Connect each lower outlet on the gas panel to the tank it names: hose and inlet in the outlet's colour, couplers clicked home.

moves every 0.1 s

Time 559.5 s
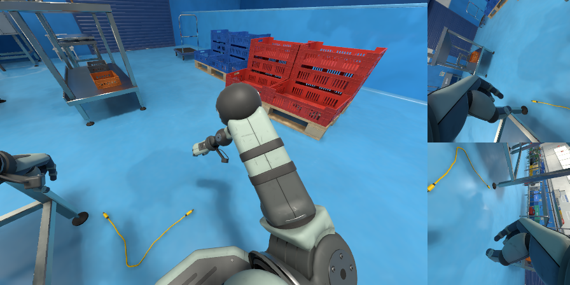C542 R482626372491587549402500481011t512523604i513556605m506537562r491533556e512532316 L397576298480598495527500404011t513477604i513444605m506464563r492466556e459506228 E465541

R500520500e499522500 L500520499e499522501
R500519500e500521500 L500519499e499521501
R500517500e500520499 L500517500e499521500
R500512499e500516498 L500513500e499519499
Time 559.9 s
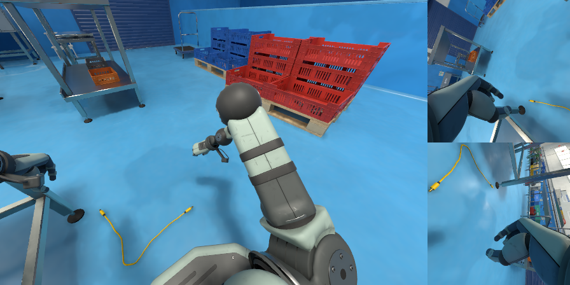C542 R482626372491587549402500481011t512523604i513556605m506537562r491533556e512532316 L397576298480598494528500404011t513477604i513444605m506464563r492466556e459506228 E465541

R500506499e500509498 L500506499e499511500
L500501499
hold
hold
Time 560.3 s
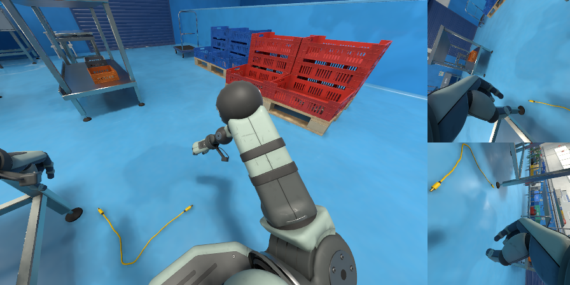C542 R482624372491586549402500481011t512523604i513556605m506537562r491533556e512531315 L397574298480598495528500404011t513477604i513444605m506464563r492466556e460506227 E465541

hold
hold
R499502498500502500500
R496505495500505500500
R492509491501509500500
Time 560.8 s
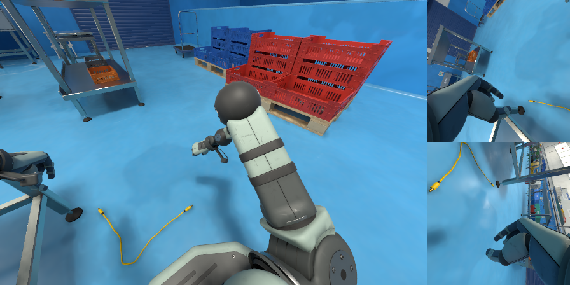C542 R481626371492587549401500485011t512523604i513556605m506537562r491533556e511531314 L397574298480598495528500404011t513477604i513444605m506464563r492466556e460506228 E465541

R489514488501513500500
R486519484501518500500
R483524480502522500500
R482526478502524500500e465508475
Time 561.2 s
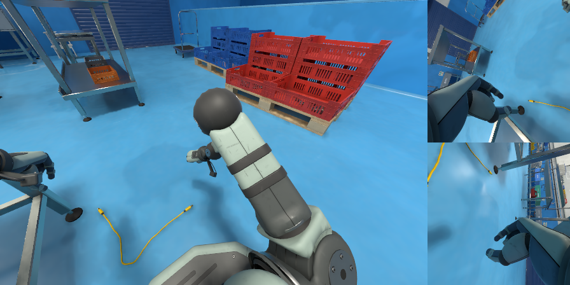C542 R476633365505586551400500509011t512523604i512556605m506537562r491533556e499532307 L397574298480598495528500404011t513477604i513444605m506464563r492466556e460506228 E465541

R482527477502524500500e473509480
R483527477502523500500e478512486
R484527476502521500500e480518492
R486527476502519500500e481524497
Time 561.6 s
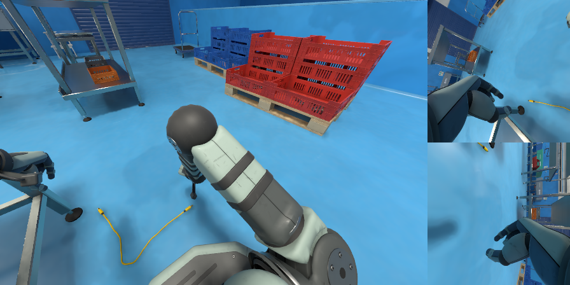C542 R469645354521585549409499541011t512523604i512556605m506537562r491533556e489537300 L397574298480598495528500404011t513477604i513444605m506464563r492466556e460506228 E465541

R488526476502517500500e483528502
R489527474502516500500e485533505
R491527474502515500500e486537505
R491527474502514499500e488540506
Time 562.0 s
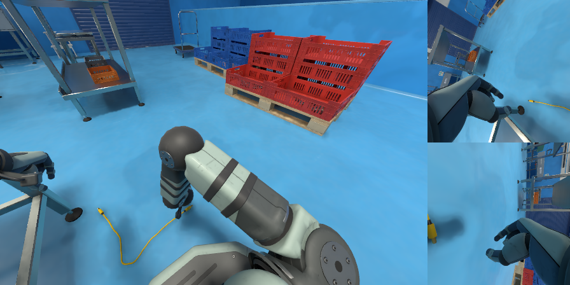C542 R464657343531584544421498561011t512523604i512556605m506537562r491533556e483550302 L397574298480598495528500404011t513477604i513444605m506464563r492466556e460506228 E465541

R491527474502513499500e489544505
R492527476502512500500e491545503
R493526479501510500500e494543502
R494525484501508500500e495540500
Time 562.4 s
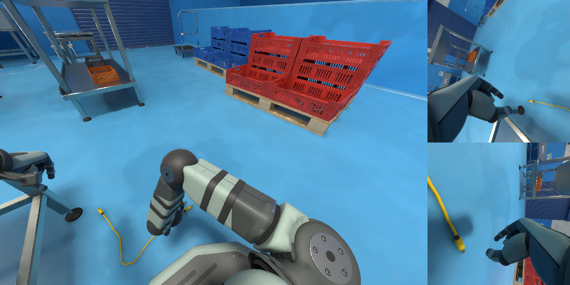C542 R461668333539583539432497574011t512523604i512556605m506537562r491533556e479568303 L397574298480598495528500404011t513477604i513444605m506464563r492466556e460506228 E465541

R496523489501506500500e498534499
R498519494e499525498
R499514498500501500500e499517497
R500509499e500510499
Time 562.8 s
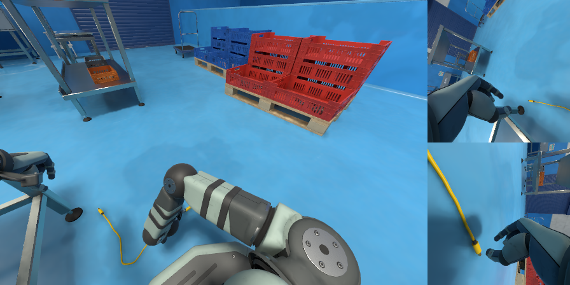C542 R460677330542583537437497577011t512523604i512556605m506537562r491533556e479579302 L397574298480598495527500404011t513477604i513444605m506464563r492466556e460506228 E465541

R500505500
hold
hold
hold
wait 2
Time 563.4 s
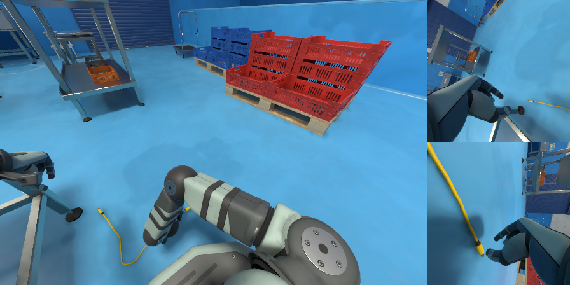C542 R460678330541583537437497577011t512523604i512556605m506537562r491533556e479581302 L397574298480598495528500404011t513477604i513444605m506464563r492466556e460506228 E465541

R500500501
hold
hold
hold
R501503500
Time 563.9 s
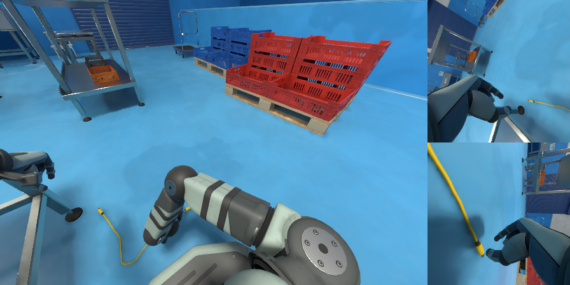C542 R460679330541583537437497577011t512523604i512556605m506537562r491533556e479581302 L397574298480598495528500404011t513477604i513444605m506464563r492466556e460506228 E465541

R501508500501500499500
R500514499e502518499
R500517499e503522499
R501517500501501500500e504519500
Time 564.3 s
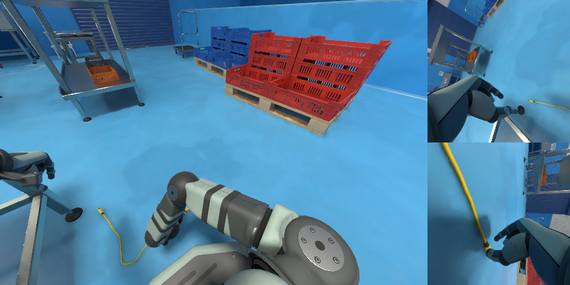C542 R461685330543582538437497578011t512523604i512556605m506537562r491533556e479587302 L397574298480598495528500404011t513477604i513444605m506464563r492466556e460506228 E465541

R500514500
R500509500500500500500
R500504500
hold
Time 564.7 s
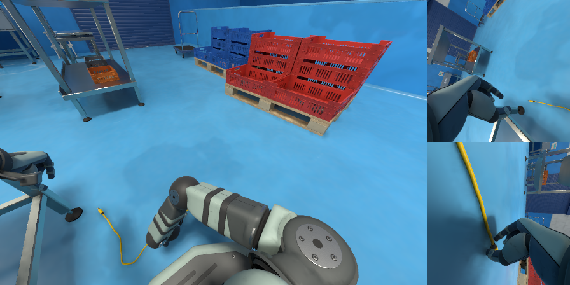C542 R461688330543582538437497578011t512523604i512556605m506537562r491533556e480591301 L397574298480598495528500404011t513477604i513444605m506464563r492466556e460506228 E465541

hold
R500500500
Rt500503500i500496500
hold
Rt501504500i501496500
Rt501504500i501496500
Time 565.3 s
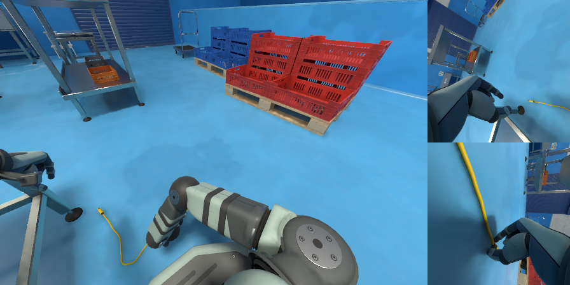C542 R461688330543582538437497578007t512525604i513552605m506537562r491533556e480591301 L397574298480598495528500404011t513477604i513444605m506464563r492466556e460506228 E465541

Rt501504500i500496500
Rt501504500i500496500
Rt501504500i500496500
Rt501505500i501496500
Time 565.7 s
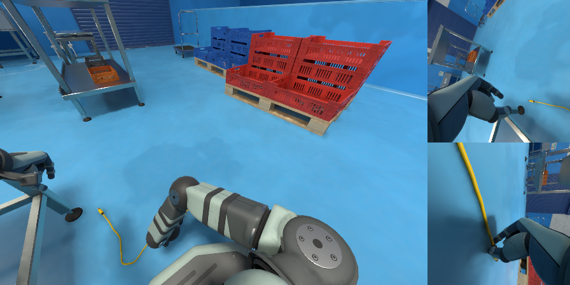C542 R461688330543582538437497578002t512528605i513548606m506537562r491533556e480591301 L397574298480598495528500404011t513477604i513444605m506464563r492466556e460506228 E465541

Rt501505500i501495500
Rt501502499i500498499
Rt501509497i501491496m500500499r500501498
Rt502519493i503481492m500500497r500500497
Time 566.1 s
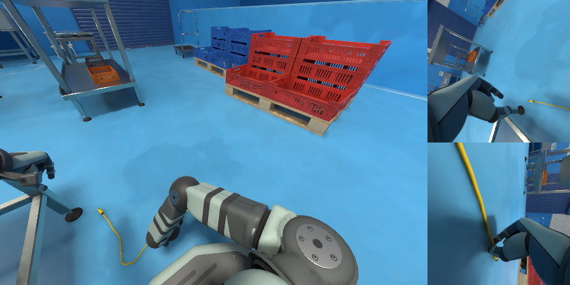C542 R461688330543582538437497578000t512530604i514547605m506537562r491534555e480591301 L397574298480598495528500404011t513477604i513444605m506464563r492466556e460506228 E465541

Rt502518494i503483494
Rt502511497i502488497m500500497r500500498
Rt501513496i501487495m500500497r500500498
Rt502516494i502485493r500500498
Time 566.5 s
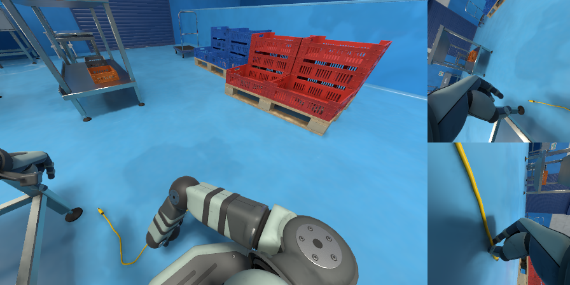C542 R461688330543582538437497578000t512529605i514545606m506537558r491534552e480591301 L397574298480598495528500404011t513477604i513444605m506464563r492466556e460506228 E465541

Rt502519493i503482492m500500497r500500498
Rt502517495i503484494r500500498
Rt503520493i504481492m500500498r500501498
Rt503523491i504478490m500500498r500501498e506506506
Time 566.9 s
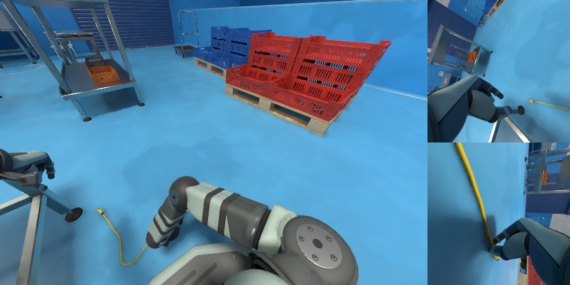C542 R460688330543582538437497578000t512530605i513546606m506537555r491534550e480591301 L397574298480598495528500404011t513477604i513444605m506464563r492466556e460506228 E465541

Rt504525489i505476488m500500498r500501498e512511512
Rm500501498r500501498e515515514
Re514515512
Rr500501499e514514511
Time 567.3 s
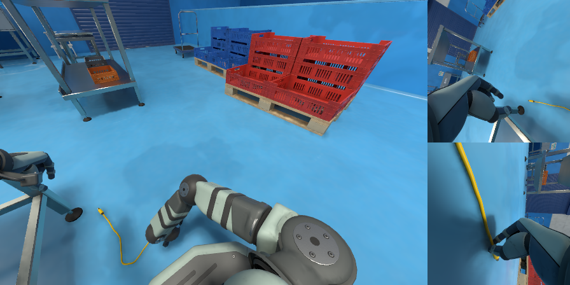C542 R461688330543582538437497578000t512531605i514546606m506538553r491535547e485596306 L397574298480598495528500404011t513477604i513444605m506464563r492466556e460506228 E465541

R500499500
R500497500
R500492501501498500500t503522491i504479490
R499486502501497499500t502515495i503485494e496487501
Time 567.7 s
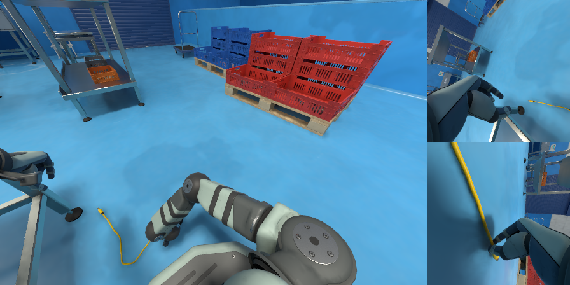C542 R461686330543581539436496577000t512530605i514546606m506538553r491536547e487597308 L397574298480598495528500404011t513477604i513444605m506464563r492466556e460506228 E465541

R499481503501496499500t502513496i502487495e493480500
R499476506502495498500e493473502
R501472511503492498500e494468502
R501470516504490497500e496463504
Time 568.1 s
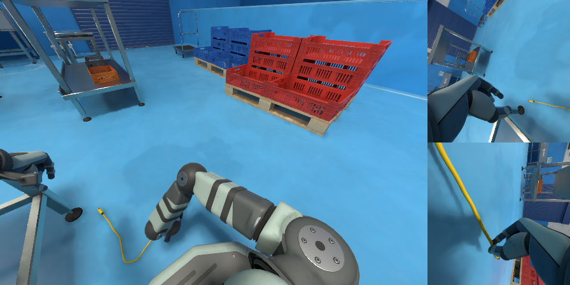C542 R460676334540579546429496570000t511530605i513546606m506538553r491536547e485586309 L397574298480598495528500404011t513477604i513444605m506464563r492466556e460506228 E465541

R502468521505489497500
R503467525505487496500
R504467527506486496500
R504467528506486497500
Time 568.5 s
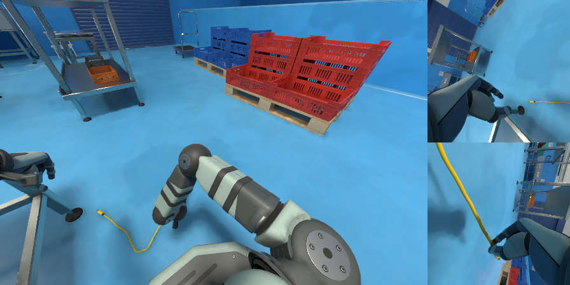C542 R461662344535573559417495555000t511530605i513546606m506538553r491536547e487571314 L397575298480598495528500404011t513477604i513444605m506464563r492466556e460506228 E465541

R504466529506486497500
R504466530506485497500
R505466529506485497500
R505466528506486497500
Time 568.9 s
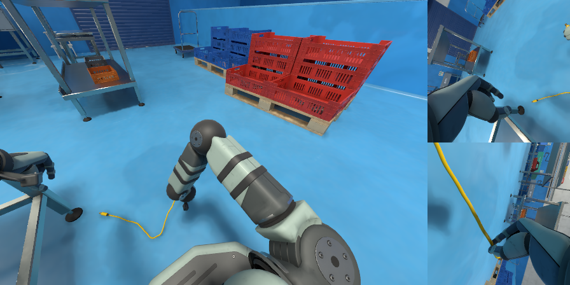C542 R462648357523565572407495535000t511530605i513546606m506538553r491536547e496555318 L397575298480598495528500404011t513477604i513444605m506464563r492466556e460506228 E465541

R504464526506486497500
R503463522506488497500
R502461517506489498500
R502459512506491499500e519468490
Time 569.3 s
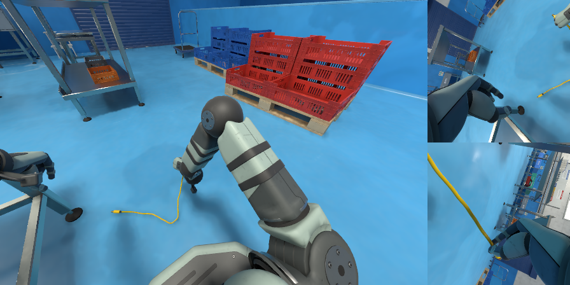C542 R463632366513558581402496518000t510530605i513546606m506538553r491536547e504539316 L397575298480598495528500404011t513477604i513444605m506464563r492466556e460506228 E465541

R503457507506493499500e519469488
R503455504507494499500
R502454503507494500500
R502454502507495500500
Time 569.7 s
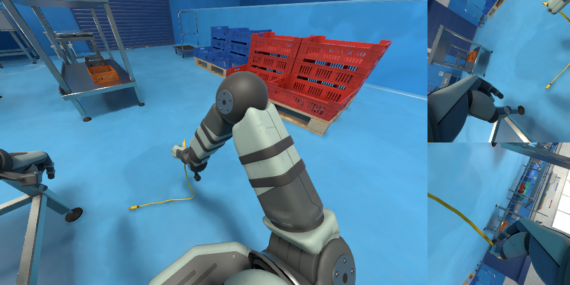C542 R464612368506549587401495509000t510530605i513546606m506538553r491536547e512525310 L397574298480598495528500404011t513477604i513444605m506464563r492466556e460506228 E465541

R502455502507495499500e522476485
R502455502507495499500e528479488
R502455503506495500500
R502454503507494500500
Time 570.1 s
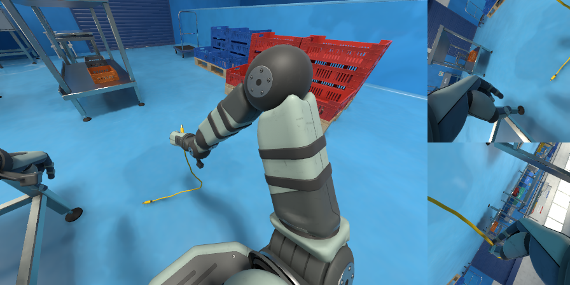C542 R464593370499541591400495501000t510530605i513546606m506538553r491536547e523516303 L397574298480598495528500404011t513477604i513444605m506464563r492466556e460506228 E465541

R502454502507494500500
R502455502507495500500
R502454502507495500500
R502454503507495499500
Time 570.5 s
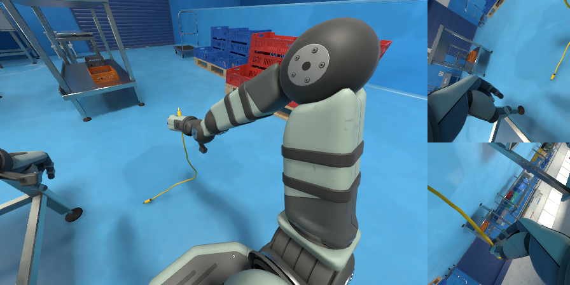C542 R465573371492531595400496493000t510530605i513546606m506538553r491536547e532509296 L397574298480598495528500404011t513477604i513444605m506464563r492466556e460506228 E465541

R502454502507495499500
R502455500506495500500
R502460499505496500500
R500470498504498500500e528502504
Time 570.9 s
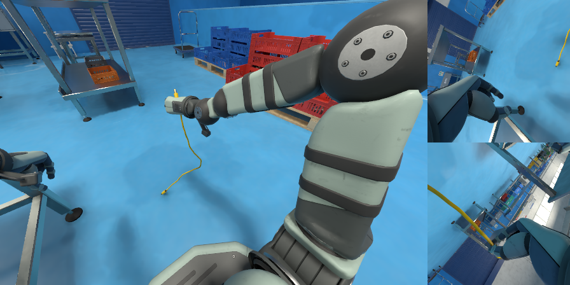C542 R466556371486523596401498486000t510530605i514546606m506538553r491536547e540505289 L397574298480598495528500404011t513477604i513444605m506464563r492466556e460506228 E465541

R499475498503499500500e543511522
R501477498503499501500e540515523
R501474497503498501500e531515518
R500465495504498501500e528515515
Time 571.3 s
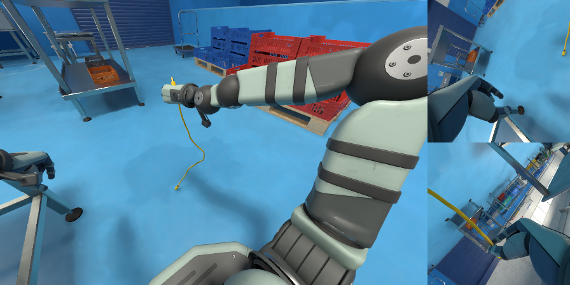C542 R466545370484519597401497484000t510530605i514546606m506538553r491536547e556511297 L397574298480598494528500404011t513477604i513444605m506464563r492466556e460506228 E465541

R500458494504498501500e524514513
R500456494505498500500e517511508
R500460495504498500500e510507505
R500466495504498500500t503515495i502486495e506504503
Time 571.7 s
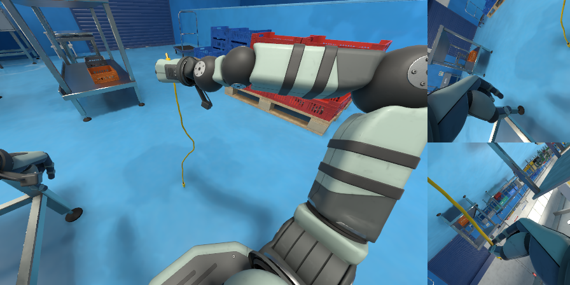C542 R466528368481513597402498481000t510530605i513546606m506538553r491536547e564515301 L397574298480598495528500404011t513477604i513444605m506464563r492466556e459506228 E465541

R500474496t504517494i503484493e503503503
R499483497502499500500t504519493i504481492e501503503
R499490498t504522492i504479491e500502503
Rt504524490i504477489
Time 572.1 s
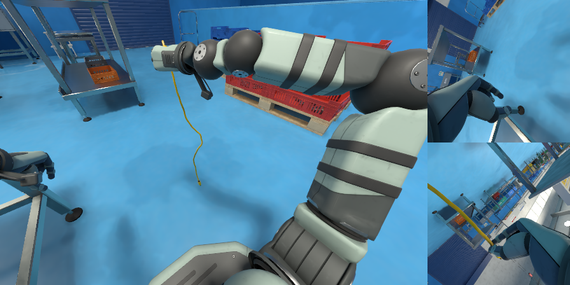C542 R466521367480511597402498480000t510530605i514545606m506538553r491536547e565516302 L397574298480598495528500404011t513477604i513444605m506464563r492466556e459506228 E465541

Rt505526489i505475488
hold
hold
hold
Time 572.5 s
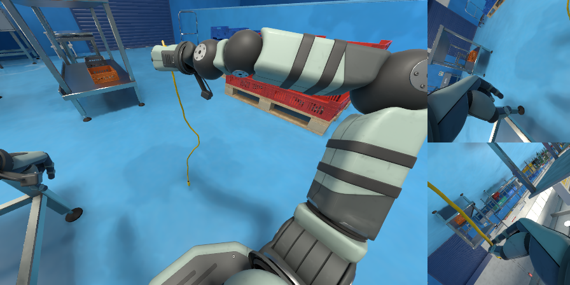C542 R466521367480511597402498480000t511530605i514545606m506538553r491536547e565516302 L397574298480598495528500404011t513477604i513444605m506464563r492466556e459506228 E465541

hold
hold
hold
hold
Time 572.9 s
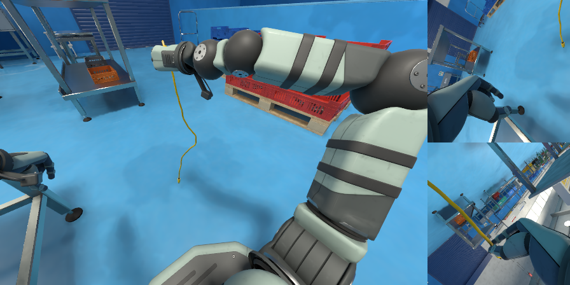C542 R466521367480511597402498480000t511530605i514545606m506538553r491536547e565516302 L397574298480598495528500404011t513477604i513444605m506464563r492466556e459506228 E465541

hold
hold
hold
hold
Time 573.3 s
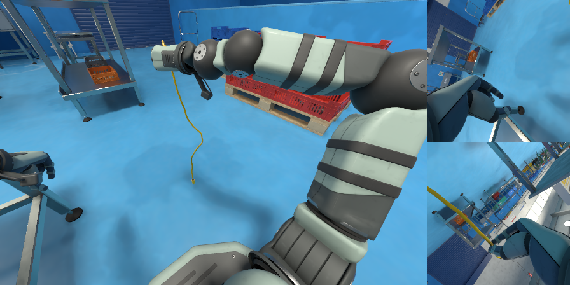C542 R466521367480511597402498480000t510530605i514545606m506538553r491536547e565516302 L397574298480598495528500404011t513477604i513444605m506464563r492466556e459506228 E465541

hold
hold
hold
hold
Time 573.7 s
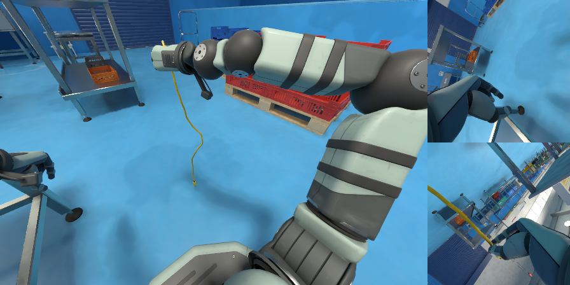C542 R466521367480511597402498480000t510530605i514545606m506538553r491536547e565516302 L397574298480598495528500404011t513477604i513444605m506464563r492466556e459506228 E465541

hold
R500497498 L500499499
R500495498e500496500 L500496499e499497501
R500492499e500493501 L500492499e499493501
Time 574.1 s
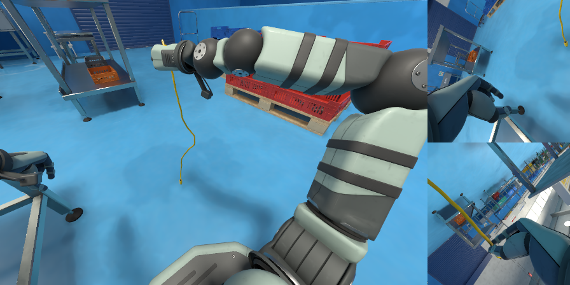C542 R466521367480511597402498480000t511530605i514545606m506538553r491536547e565517302 L397574298480598494528500404011t513477604i513444605m506464563r492466556e460507228 E465541

R500489499e500489501 L500489500e499489501
R500486499e500486501 L500486500e499486501
R500482499t504519493i503482492e500483500 L500483499e499483501
R500479499t503515495i502487495e499481500 L500480499e499481501
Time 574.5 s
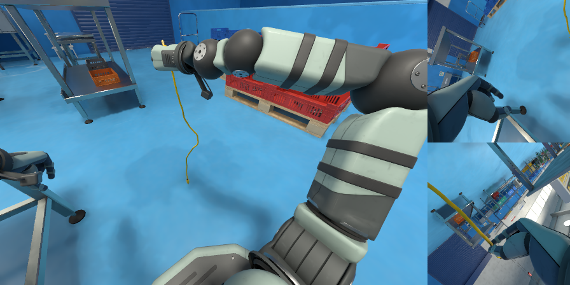C542 R466521367480511597402498480000t511530605i514545606m506538553r491536547e565517302 L397574298480598495528500404011t513477604i513444605m506464563r492466556e459507228 E465541

R500477499e499479500 L500477499e499480500
R500473499e499478499 L500474499e499478499
R500473499e499477499 L500474499e499478499
R500476499e499478500 L500476499e499479500
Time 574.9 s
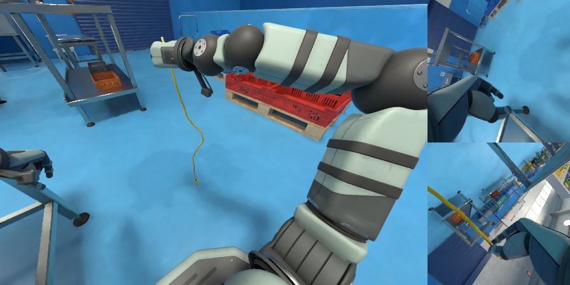C542 R466519367480511597402498480000t510530605i514545606m506538553r491536547e565517301 L397573298480598495527500404011t513477604i513444605m506464563r492466556e459507227 E465541

R500479499e499479501 L500479500e499480501
R500480499e499480501 L500480500e499480501
R499479499e499479501 L500479499e499480501
R499478499e499479500 L500478499e500480501
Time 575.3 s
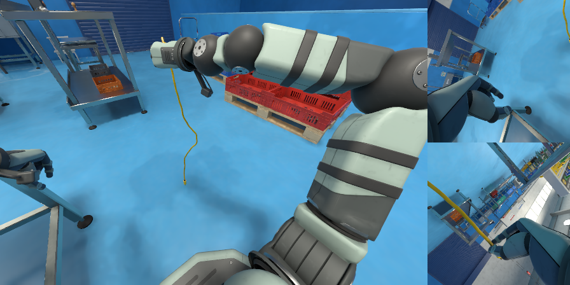C542 R466520367480511597402498480000t510530605i514545606m506538553r491536547e565517301 L397573298480598495528500404011t513477604i513444605m506464563r492466556e459507227 E465541

R500478499e500479500 L500479499e500480501
R500478499e500480500 L500479499e499480501
R500480499e500480501 L500480499e499480501
R500478499e500479501 L500478499e499479501
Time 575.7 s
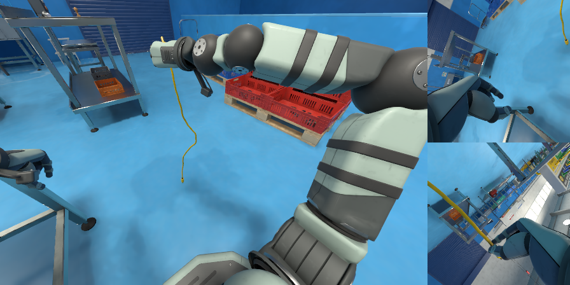C542 R466520367480511597402498480000t510530605i514545606m506538553r491536547e565517301 L397573298480598495528500404011t513477604i513444605m506464563r492466556e460507227 E465541

R500478499e500479501 L500479499e499479501
R500479499e500479501 L500479499e499479501
R500478499e499479500 L500478499e499479501
R500477499e499479500 L500478499e499479501
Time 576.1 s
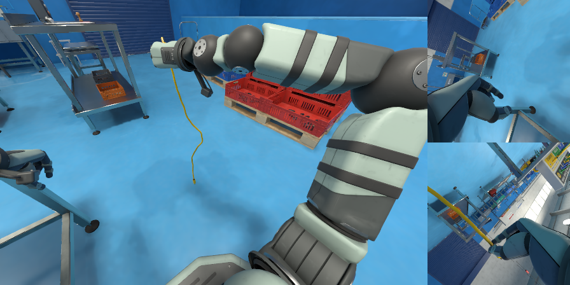C542 R466519367480511597402498480000t510530605i514545606m506538553r491536547e565517301 L397573298480598494528500404011t513477604i513444605m506464563r492466556e460507227 E465541

R500477498e499479500 L500478499e499479501
R500479498e500479501 L500480499e499480501
R500479499e500479501 L500480500e499479501
R500478499e499479500 L500478499e499479501
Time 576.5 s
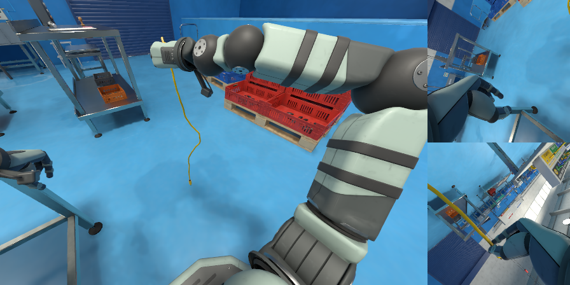C542 R466520367480511597402498480000t510530605i514545606m506538553r491536547e565517301 L397573298480598495527500404011t513477604i513444605m506464563r492466556e460507227 E465541

R500478499e499479500 L500478499e499480501
R500478498e499480500 L500479499e499480501
R500480499e499480501 L500480499e499480501
R500478499e499479501 L500478499e499479501
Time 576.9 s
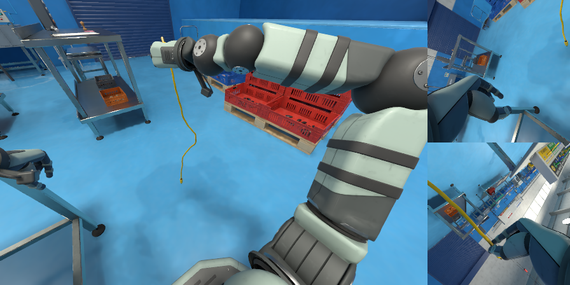C542 R466520367480511597402498480000t510530605i514545606m506538553r491536547e565517301 L397573298480598494528500404011t513477604i513444605m506464563r492466556e460507227 E465541

R500478499e499479501 L500478499e499479501
R500478498e499479500 L500478499e499479501
R500479499e499479501 L500480499e499480501
R500478499e499479501 L500479499e499480501
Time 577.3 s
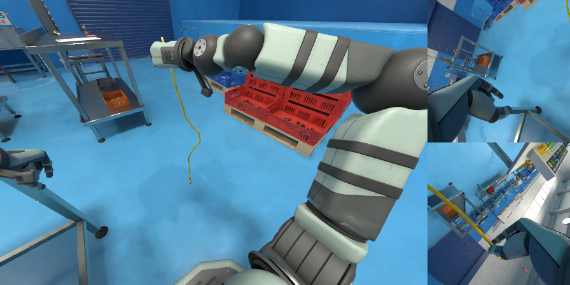C542 R466520367480511597402498480000t510530605i514545606m506538553r491536547e565517301 L397573298480598495528500404011t513477604i513444605m506464563r492466556e460507227 E465541

R500479499e499480501 L500479499e499480501
R500479498e499480501 L500479499e499480501
R500479498e499479501 L500479499e499480501
R500478499e499479500 L500478499e499479501
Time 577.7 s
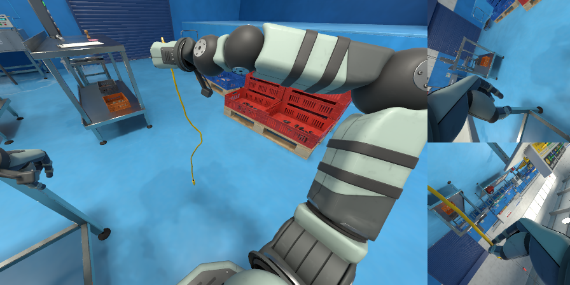C542 R466520367480511597402498480000t510530605i514545606m506538553r491536547e565517301 L397573298480598495528500404011t513477604i513444605m506464563r492466556e460507227 E465541

R500478499e499479500 L500478499e499479501
R500478499e499479501 L500479499e499480501
R500479498e499479501 L500480499e499480501
R500478498e499479501 L500479498e499479501
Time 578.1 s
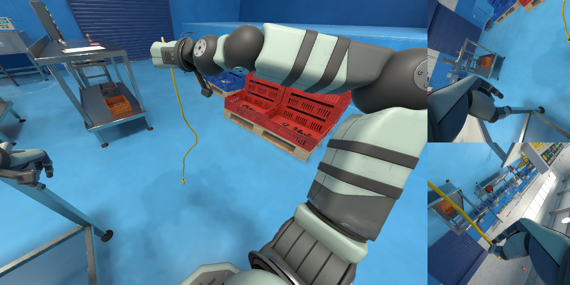C542 R466520367480511597402498480000t510530605i514545606m506538553r491536547e565517301 L397573298480598495528500404011t513477604i513444605m506464563r492466556e460507227 E465541

R500478499e499479501 L500479498e499479501
R500479499e499479501 L500479499e499480502
R500482499e500480502 L500482499e499480503
R500485498e500482502 L499485499e498481503
